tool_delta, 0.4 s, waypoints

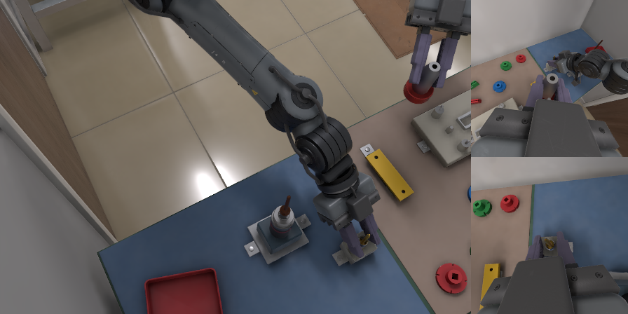R 224 860 218, 41 71 -57, -81 0 -59, 28. L 294 654 422, -18 56 -81, -98 0 21, 24. Camera 914, 0 91 40, 100 0 0

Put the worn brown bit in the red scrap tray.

R502500482500502500500 L500500500500500500476
